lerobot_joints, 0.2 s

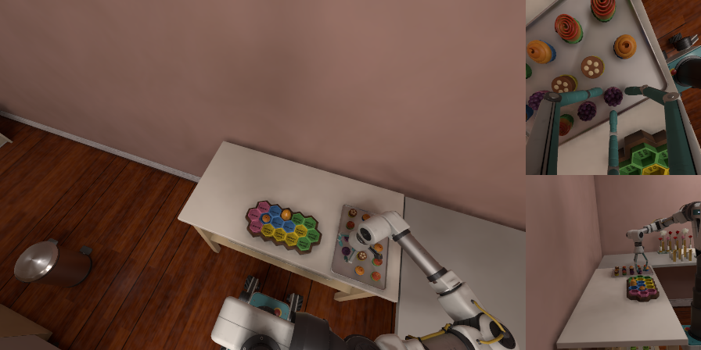R joints 59 63 -72 112 -107 86 108, 418 -249 36, 0 0 -100, -50 87 0, 48, tips 0 -30 200, 27 15 199, -27 15 199. Torso joints 378. Base. Camera 60 14 1088, 48 19 -85, 35 -94 -1
{"j1.pos": 59.3, "j2.pos": 62.7, "j3.pos": -71.8, "j4.pos": 112.0, "j5.pos": -107.4, "j6.pos": 85.7, "j7.pos": 107.9, "grip.pos": 28, "thumb_x.pos": 0.0, "thumb_y.pos": -29.8, "thumb_z.pos": 199.6, "index_x.pos": 26.9, "index_y.pos": 15.3, "index_z.pos": 199.0, "middle_x.pos": -26.6, "middle_y.pos": 15.4, "middle_z.pos": 199.4, "t1.pos": 378.0, "forward.pos": 0.0, "left.pos": 0.0, "turn_left.pos": 0.0}

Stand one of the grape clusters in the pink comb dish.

{"j1.pos": 60.4, "j2.pos": 62.8, "j3.pos": -73.6, "j4.pos": 112.0, "j5.pos": -107.3, "j6.pos": 84.7, "j7.pos": 108.2, "grip.pos": 23, "thumb_x.pos": 0.0, "thumb_y.pos": -24.8, "thumb_z.pos": 199.6, "index_x.pos": 23.0, "index_y.pos": 13.4, "index_z.pos": 199.0, "middle_x.pos": -22.6, "middle_y.pos": 13.4, "middle_z.pos": 199.4, "t1.pos": 377.3, "forward.pos": 0.0, "left.pos": 0.1, "turn_left.pos": 0.0}
